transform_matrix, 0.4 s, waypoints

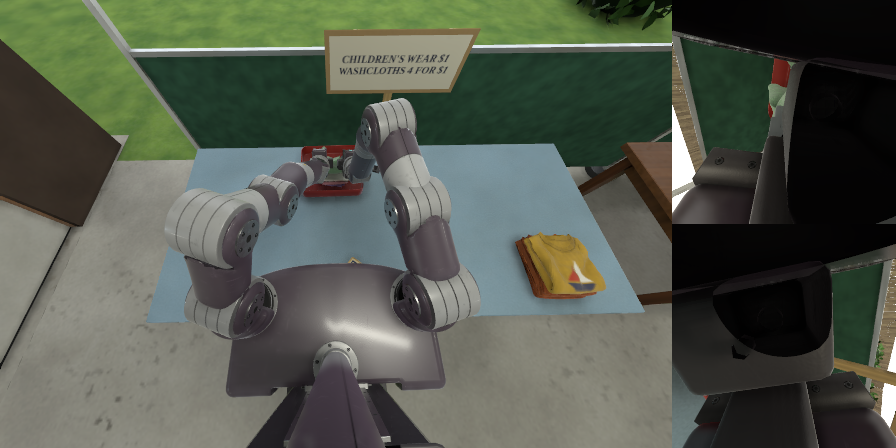R 618 -59 123, 77 13 -63, 63 0 78, 2. L 620 32 125, 76 -4 -65, -65 0 -76, 3. Base. Camera 2 -2 844, 42 -1 -91, -3 -100 0
right matrix: -0.102 0.631 0.769 0.618 0.991 -0.001 0.132 -0.059 0.084 0.776 -0.626 0.123; gripper: 0.002
left matrix: -0.035 -0.646 0.762 0.620 -0.999 0.003 -0.044 0.032 0.026 -0.763 -0.646 0.125; gripper: 0.003
base: 0.000 0.000 0.000

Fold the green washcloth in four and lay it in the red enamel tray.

right matrix: -0.103 0.619 0.779 0.623 0.991 0.000 0.132 -0.059 0.082 0.786 -0.613 0.145; gripper: 0.000
left matrix: -0.036 -0.634 0.773 0.626 -0.999 0.003 -0.044 0.032 0.026 -0.774 -0.633 0.147; gripper: 0.000
